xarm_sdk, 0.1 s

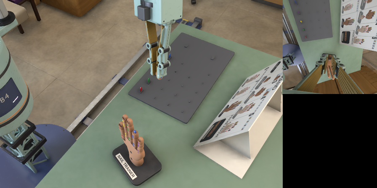R 636 278 292, 18 -28 -94, 93 -26 25, 16. Base. Camera 972 -275 968, -37 51 -78, 84 55 -5
arm.set_servo_cartesian([636.4, 278.4, 292.5, 165.1, 12.2, 71.3])
arm.set_gripper_position(76)
base.move(0.0, 0.0, 0.0)

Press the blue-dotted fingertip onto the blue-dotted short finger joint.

arm.set_servo_cartesian([641.7, 251.4, 301.1, 165.5, 11.1, 61.6])
arm.set_gripper_position(39)
base.move(0.0, 0.1, 0.0)
